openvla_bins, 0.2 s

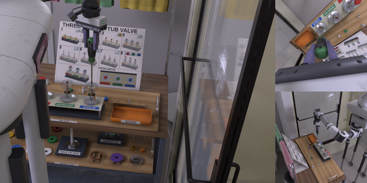R -177 -176 1302, -7 85 52, -86 -31 41, 31. Base. Camera 1700, 7 -85 -52

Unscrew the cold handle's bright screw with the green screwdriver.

128 128 128 135 57 85 49 128 128 128
